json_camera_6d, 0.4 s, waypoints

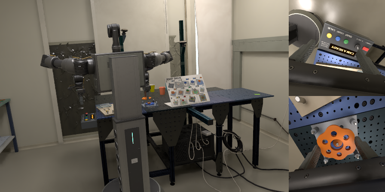R 22 13 2263, 7 98 20, -24 -18 95, 83. L -551 53 2020, 7 98 20, -36 -17 92, 102. Base. Camera 574, -7 -98 -20
{"right": {"position": [0.022, 0.013, 2.263], "rotation": [-0.969, 0.118, -0.218, -0.237, -0.180, 0.955], "gripper": 0.083}, "left": {"position": [-0.551, 0.053, 2.020], "rotation": [-0.931, 0.136, -0.338, -0.357, -0.167, 0.919], "gripper": 0.102}, "base": [0.000, 0.000, 0.000]}

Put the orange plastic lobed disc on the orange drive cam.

{"right": {"position": [0.045, 0.043, 2.271], "rotation": [-0.971, 0.119, -0.207, -0.226, -0.180, 0.957], "gripper": 0.072}, "left": {"position": [-0.551, 0.053, 2.020], "rotation": [-0.931, 0.137, -0.337, -0.357, -0.166, 0.919], "gripper": 0.102}, "base": [0.000, 0.000, 0.000]}
